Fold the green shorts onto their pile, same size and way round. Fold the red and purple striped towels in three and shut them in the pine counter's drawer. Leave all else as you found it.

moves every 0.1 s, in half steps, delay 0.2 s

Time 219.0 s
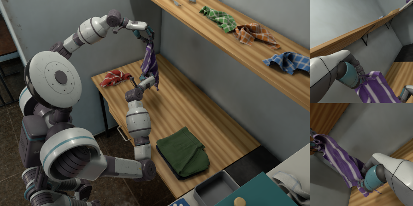C545 R490769594475521594597500526000t522550652i531568654m506568653e496819439 L497715607550587498413550503000t521449652i530430654m505429654e351740606

hold
Ri499482492
Rt504527488
hold
hold
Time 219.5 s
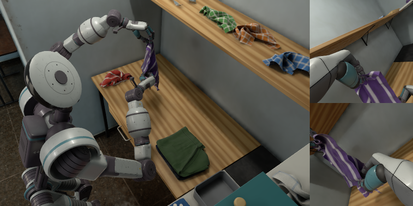C545 R490769594475521594597500526000t521550652i529568654m506567653e496819439 L497715607550587498413550503000t521449652i530430654m505429654e351740606

hold
hold
hold
hold
hold
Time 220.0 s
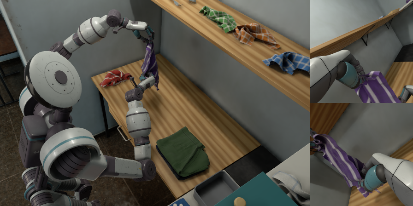C545 R490769594475521594597500526000t521550652i529568654m506567653e496819439 L497715607550587498413550503000t521449652i530430654m505429654e351740606

hold
R509496489495498496500
R517490475487496492500
R527482463480494490500e567450476
R533478456475494486500e579436472
R534472455474494484500e578428475
R534472458471492484500
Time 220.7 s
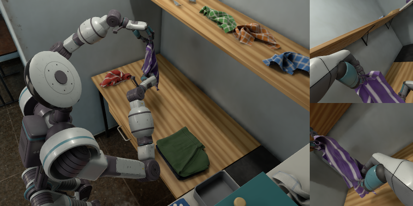C545 R493768589474530592596498528000t521550652i529568654m506567653e504814436 L497715607550587498413550503000t521449652i530430654m505429654e351740606

R532470462471492484500
R531468465473494483500
R531466465474494482500e553424488
R532462466476496480500e550422491
R534458468476496480500e542424494
